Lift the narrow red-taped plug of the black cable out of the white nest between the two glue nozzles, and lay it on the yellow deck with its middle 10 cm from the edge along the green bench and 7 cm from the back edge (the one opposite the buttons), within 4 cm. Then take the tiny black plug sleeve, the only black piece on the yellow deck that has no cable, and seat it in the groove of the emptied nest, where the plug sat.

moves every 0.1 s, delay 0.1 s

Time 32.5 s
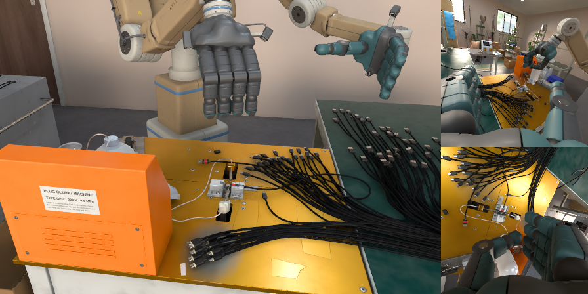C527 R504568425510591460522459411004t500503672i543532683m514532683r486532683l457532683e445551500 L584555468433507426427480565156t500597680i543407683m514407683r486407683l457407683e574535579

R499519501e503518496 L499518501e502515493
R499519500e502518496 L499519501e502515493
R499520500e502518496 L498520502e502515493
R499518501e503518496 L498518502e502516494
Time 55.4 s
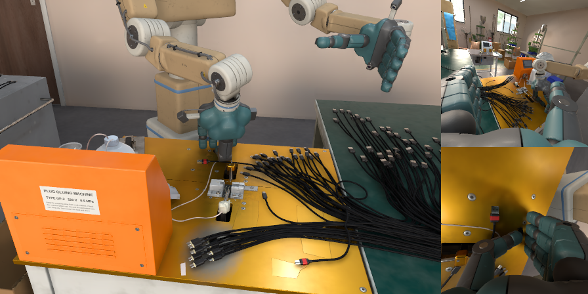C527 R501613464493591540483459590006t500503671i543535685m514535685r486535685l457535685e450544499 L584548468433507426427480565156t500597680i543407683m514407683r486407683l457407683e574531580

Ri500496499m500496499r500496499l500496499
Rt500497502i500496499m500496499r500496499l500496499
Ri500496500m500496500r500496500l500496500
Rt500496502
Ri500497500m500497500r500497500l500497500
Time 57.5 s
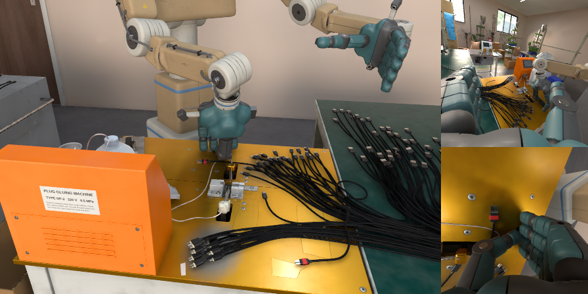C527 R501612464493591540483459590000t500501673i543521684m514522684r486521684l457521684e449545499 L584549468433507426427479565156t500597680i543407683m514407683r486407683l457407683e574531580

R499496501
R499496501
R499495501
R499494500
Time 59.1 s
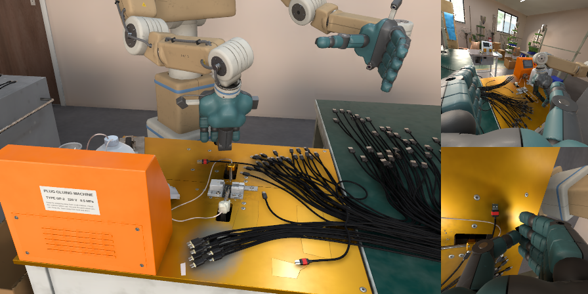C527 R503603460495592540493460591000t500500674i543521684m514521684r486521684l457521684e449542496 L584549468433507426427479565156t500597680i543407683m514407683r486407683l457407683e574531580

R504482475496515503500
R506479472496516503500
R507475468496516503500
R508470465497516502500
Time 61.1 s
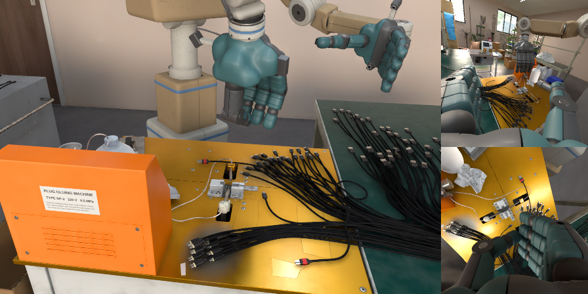C527 R514568414505596528553474581000t500500674i543521684m514521684r486521684l457521684e466493467 L584549468433507426427480565156t500597680i543407683m514407683r486407683l457407683e574532580

R495515508e503514500 L498515502e502509491
R496520507e505513500 L499520501e503513490
R496524507e507511500 L499524501e503514490
R496520507e505515500 L498522502e502514491
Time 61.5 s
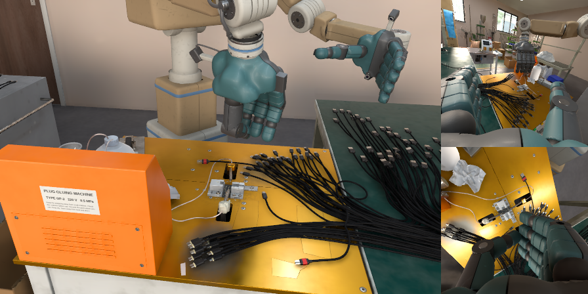C527 R514578414505596528553474581000t500500674i543521684m514521684r486521684l457521684e467500467 L584559468433507426427479565156t500597680i543407683m514407683r486407683l457407683e574540580

R495517508e502520500 L498519502e502514492
R495516507e500522500 L498517502e503514492
R495517507e501523500 L498518502e503514492
R495517507e501523500 L499518502e503515492
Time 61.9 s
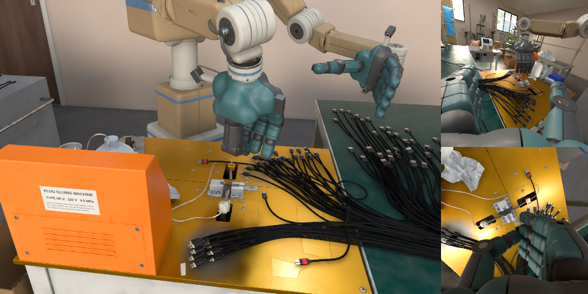C527 R514587414505596528553474581000t500500674i543521684m514521684r486521684l457521684e466512467 L584568468433507426427480565156t500597680i543407683m514407683r486407683l457407683e574549580

R496517507e501522500 L499518502e503515493
R496518507e502519500 L499518501e503515492
R496517506e503518499 L498518501e502516492
R496518506e503518499 L498519501e502516493
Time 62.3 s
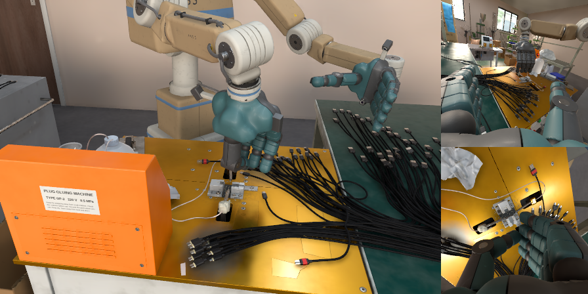C527 R514596415505596528553474581000t500500674i543521684m514521684r486521684l457521684e464525467 L584577468433507426427479565156t500597680i543407683m514407683r486407683l457407683e574558580

R496517506e503518499 L499518502e503516493
R497514506e503518499 L499514502e503517494
R498507505e503514498 L499507502e503513495
hold
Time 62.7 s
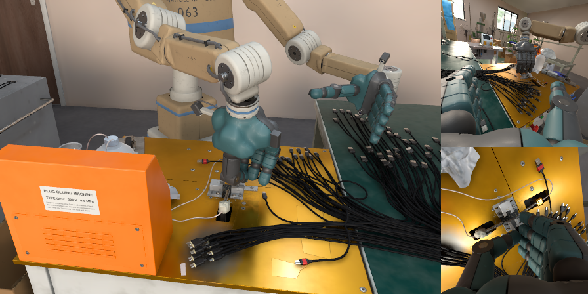C527 R513603415504596528553474581000t500500674i543521684m514521684r486521684l457521684e463537467 L584584468433507426427479565156t500597680i543407683m514407683r486407683l457407683e574568581

R497497504
hold
L498499501
hold
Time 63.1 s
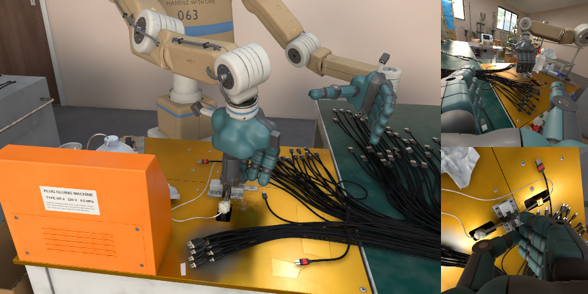C527 R513603415505596528553474581000t500500674i543521684m514521684r486521684l457521684e463537466 L584583469433507426427480565156t500597680i543407683m514407683r486407683l457407683e574568581

hold
R495499504500500498500
R493500504500499497500
R492502503501499497500
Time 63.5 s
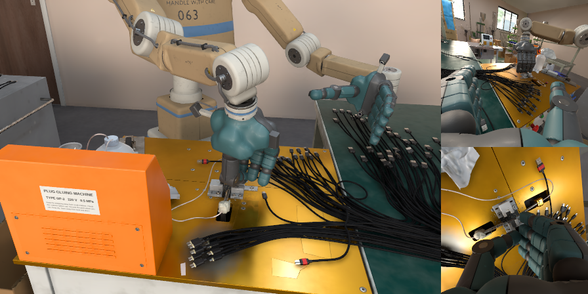C527 R512603415506596528552473581000t500500674i543521684m514521684r486521684l457521684e460540467 L584583468433507426427479565156t500597680i543407683m514407683r486407683l457407683e574568581

R494501503501500497500
R495501503501500498500
R496501503
R497500503
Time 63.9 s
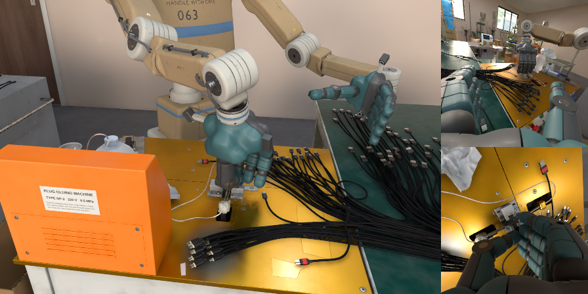C527 R511605415509595529551470581000t500500674i543521684m514521684r486521684l457521684e459541466 L584583468433507426427479565156t500597680i543407683m514407683r486407683l457407683e574568581

hold
R498499504
R498500504
hold
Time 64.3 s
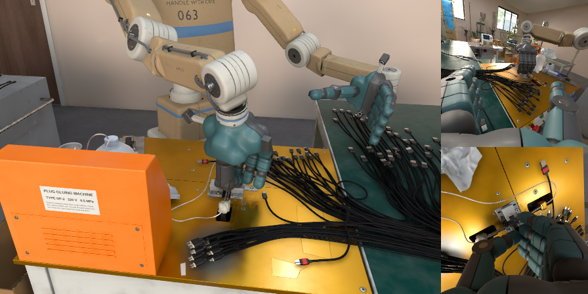C527 R511605415509595529551470581000t500500674i543521684m514521684r486521684l457521684e458541466 L584583468433507426427480565156t500597680i543407683m514407683r486407683l457407683e574568581

R498499503
R498499503
hold
R499499503
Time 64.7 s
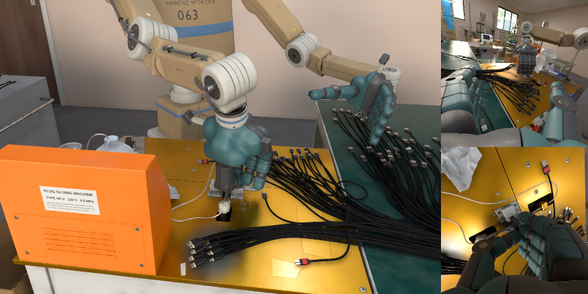C527 R511606415509595529551470581000t500500674i543521684m514521684r486521684l457521684e458541466 L584583468433507426427480565156t500597680i543407683m514407683r486407683l457407683e574568581

hold
R498498504
R498498504
R498499504
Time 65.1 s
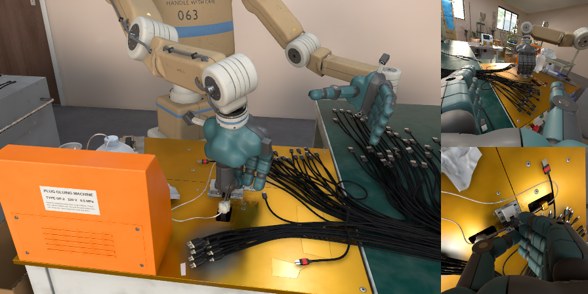C527 R511606415509595529551470581000t500500674i543521684m514521684r486521684l457521684e459541466 L584583468433507426427479565156t500597680i543407683m514407683r486407683l457407683e574568581

R498499503
R498497503
hold
hold
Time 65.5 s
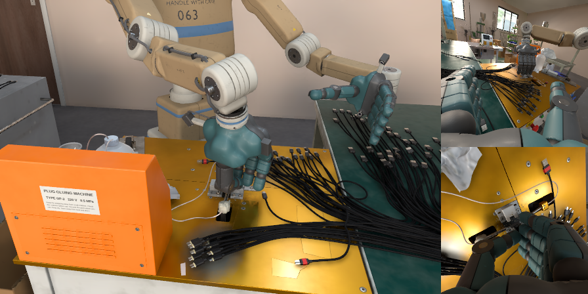C527 R511606415509595529551470581000t500500674i543521684m514521684r486521684l457521684e459541466 L584583468433507426427479565156t500597680i543407683m514407683r486407683l457407683e574568581

R498498504
hold
hold
Rt500497501i500502500m500502500r500502500l500502500
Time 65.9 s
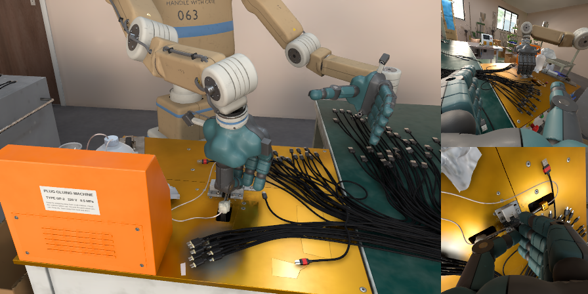C527 R511606415509595529551470581000t500500674i543521684m514521684r486521684l457521684e459541466 L584583468433507426427480565156t500597680i543407683m514407683r486407683l457407683e574568581

hold
hold
Ri500502499m500502499r500502499l500502499
Ri500502499m500502499r500502499l500502499
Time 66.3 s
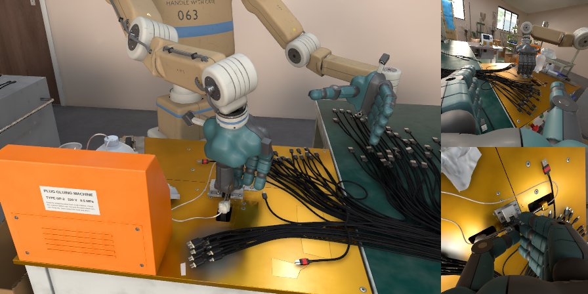C527 R511606415509595529551470581000t500499674i543524683m514524683r486524683l457524683e459541466 L584583468433507426427479565156t500597680i543407683m514407683r486407683l457407683e574568581

Ri500503500m500503500r500503500l500503500
Ri500504500m500504500r500504500l500504500
Rt500498501i500504501m500504501r500504501l500504501
Ri500504501m500504501r500504501l500504501
Ri500504501m500504501r500504501l500504501
hold
Rm500503500
hold
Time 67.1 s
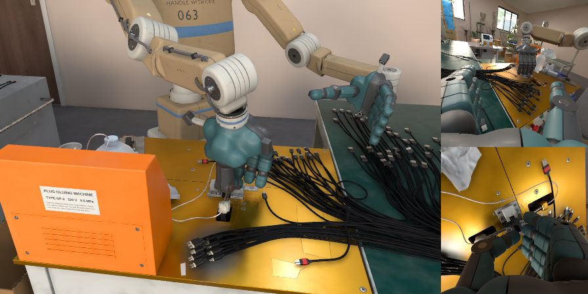C527 R511606415509595529551470581006t500499674i543530684m514530684r486530684l457530684e459541466 L584583468433507426427479565156t500597680i543407683m514407683r486407683l457407683e574568581

R499496503
R501495502
R503495502t500498501i500501500r500501500l500501500
R505496504
R506497505
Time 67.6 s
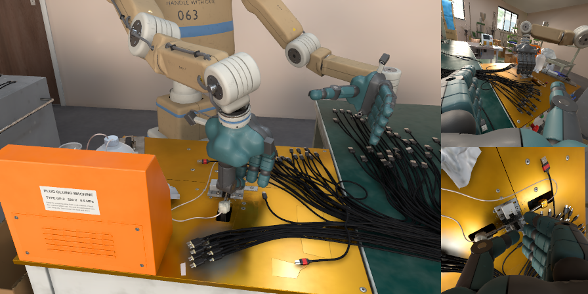C527 R513606415509595530551470581008t500497675i543531684m514531684r486531684l457531684e461538466 L584583468433507426427479565156t500597680i543407683m514407683r486407683l457407683e574568581

R505497506t500499500
R502497508
R499498508
R496499507
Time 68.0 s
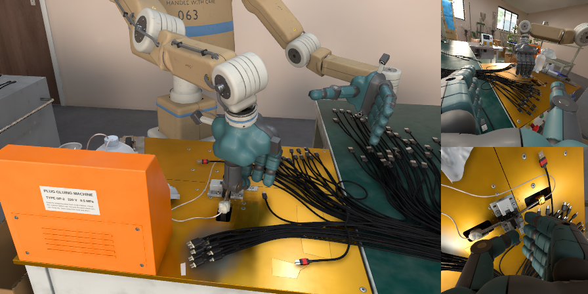C527 R515606416509595529551470581009t500497675i543531684m514531684r486531684l457531684e463537467 L584583468433507426427479565156t500597680i543407683m514407683r486407683l457407683e574568581

R494499506
R493498505
R494497504
R495498504
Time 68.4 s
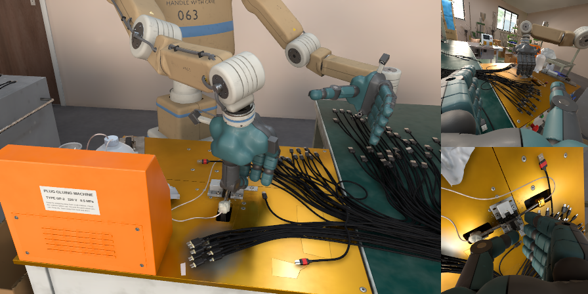C527 R513606416509595529551470581009t500497675i543531684m514531684r486531684l457531684e460541467 L584583468433507426427479565156t500597680i543407683m514407683r486407683l457407683e574568581

R496497504
R495497504t500499500
R496498504
R496498504
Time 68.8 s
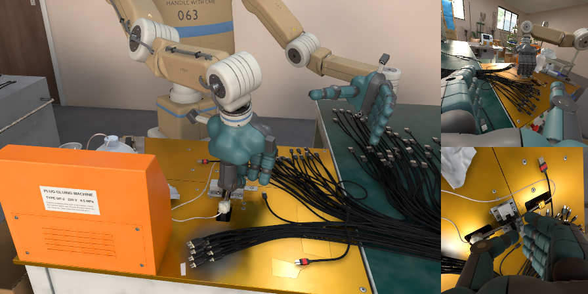C527 R512606417509595529551470581009t500496675i543531684m514531684r486531684l457531684e459542467 L584583468433507426427479565156t500597680i543407683m514407683r486407683l457407683e574568581

R496498504
hold
Rt500499500
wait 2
R499488502496500497500t500477506i500495499m500495499r500495499l500495499
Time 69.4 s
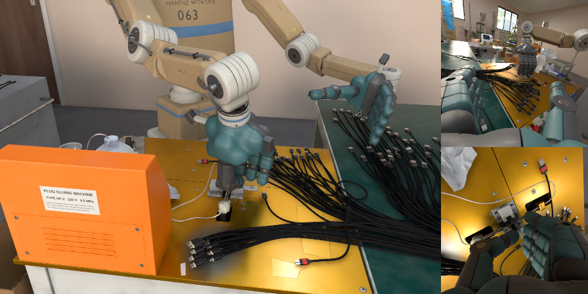C527 R512606417509595529551470581009t500496674i543531684m514531684r486531684l457531684e458543467 L584583468433507426427479565156t500597680i543407683m514407683r486407683l457407683e574568581

R498478502493500495500t500464506i500501499m500501499r500501499l500501499
R496473503491500493500t500466506i500507500m500507500r500507500l500507500 L498497502
R496471505490500492500t500473502i500514500m500514500r500514500l500514500
R496472506488500491500t500478500i500515500m500515500r500515500l500515500
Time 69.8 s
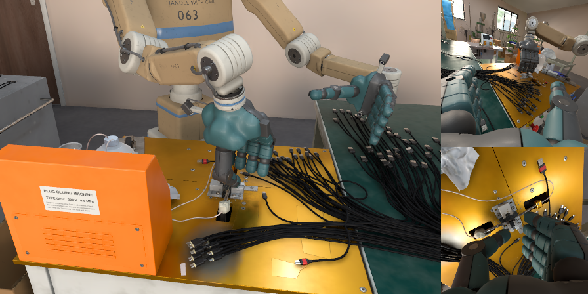C527 R511598417516597519549476584039t500469680i543534684m514534684r486534684l457534684e448554470 L584583468433507426427480565156t500597680i543407683m514407683r486407683l457407683e574568581

R496472506488500490500t500485500i500510500m500510500r500510500l500510500
R495472506488500490500
R496473506488500491500
R496476506489500491500
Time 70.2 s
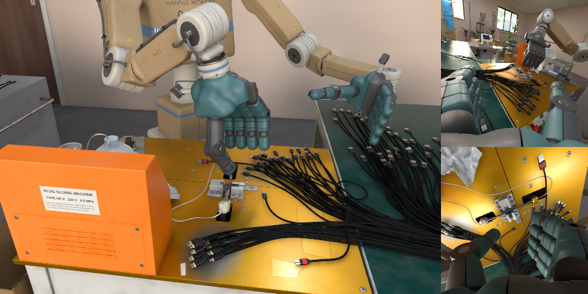C527 R510586419529596500546486588067t500453680i543545684m514545684r486545684l457545684e436562472 L584583468433507426427479565156t500597680i543407683m514407683r486407683l457407683e574568581

R497478505490500492500
R497482504492500494500
R498486503494500496500
R499493502
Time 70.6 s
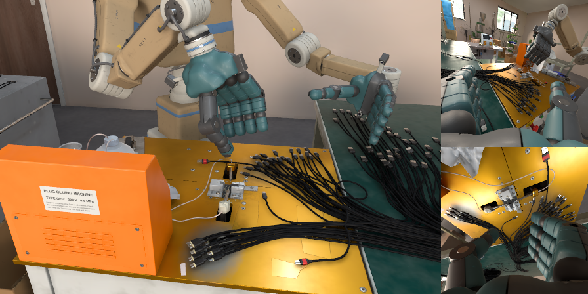C527 R509578421539591487545494589068t500451680i543546684m514546684r486546684l457546684e429564474 L584583468433507426427480565156t500597680i543407683m514407683r486407683l457407683e574568581

R499496501499500499500
hold
hold
hold
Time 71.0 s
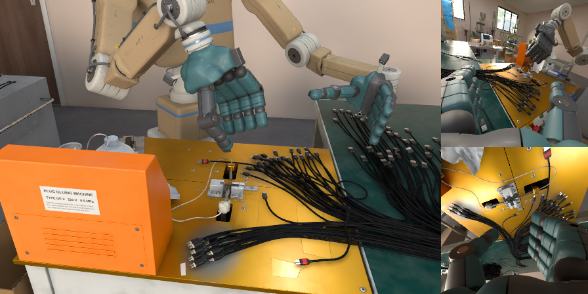C527 R509577421540590485545495589069t500451680i543546684m514546684r486546684l457546684e429565474 L584583468433507426427480565156t500597680i543407683m514407683r486407683l457407683e574568581

hold
hold
hold
hold
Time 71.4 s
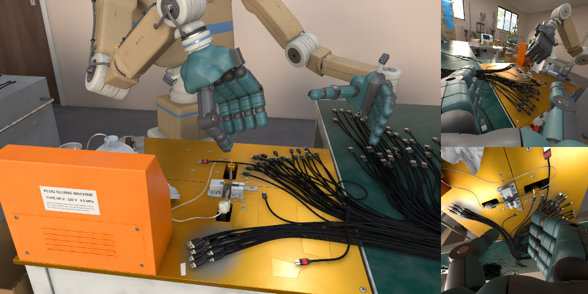C527 R509577421540590485545495589069t500451680i543546684m514546684r486546684l457546684e429565474 L584583468433507426427480565156t500597680i543407683m514407683r486407683l457407683e574568581

hold
hold
hold
hold
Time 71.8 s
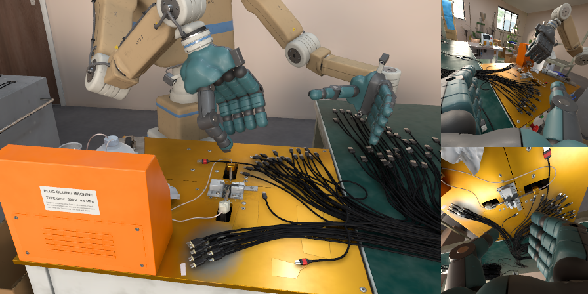C527 R509577421540590485545495589069t500451680i543546684m514546684r486546684l457546684e429564474 L584583468433507426427479565156t500597680i543407683m514407683r486407683l457407683e574568581

done
